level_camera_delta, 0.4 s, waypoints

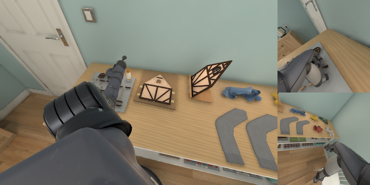R 505 243 -317, 0 100 0, 82 0 58, 96, tips 15 -12 123, 21 106 124, 4 106 125, -13 107 122, -28 104 102. L -212 644 705, 0 98 20, 95 6 -31, 5, tips 17 -32 106, 18 -61 108, 6 -43 74, -10 -40 66, -21 -39 59. Base. Head 55 50. Camera 652, 0 77 64, 100 0 0

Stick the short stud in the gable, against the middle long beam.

R499500500 L500504500500500499499t500500500m500500500l500500500 B500500500 E499500
